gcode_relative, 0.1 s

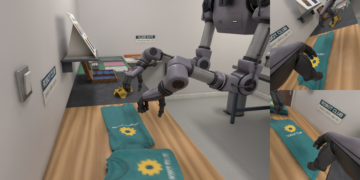R 524 -153 131, 5 15 -99, 91 39 11, 55, tips 15 11 124, 24 82 125, 5 82 125, -14 82 122, -36 83 110. L 499 159 128, 1 -15 -99, -66 75 -12, 56, tips 15 -11 125, 24 -82 125, 5 -82 125, -14 -82 121, -36 -83 109. Base. Camera 732 986 501, -18 -94 -31, -98 19 -1

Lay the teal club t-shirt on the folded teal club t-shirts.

T1 G91 G1 X3.6 Y5.1 Z-2.7 A-0.1 B0.1 C1.4 S55.9
T2 G91 G1 X1.4 Y-3.8 Z-1.6 A0.2 B0.2 C-3.7 S55.9
